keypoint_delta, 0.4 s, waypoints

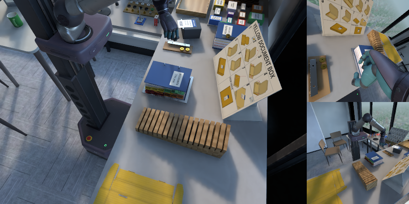R 82 727 875, 0 100 0, 52 0 -85, 18, tips 17 24 107, 17 70 108, 6 44 74, -9 40 66, -21 39 59. Base. Camera 882, -1 84 54, 100 2 0

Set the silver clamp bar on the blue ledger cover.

R500500500497500503502500495t501500500i500500500m500500499r500500500l499500500 B513570468
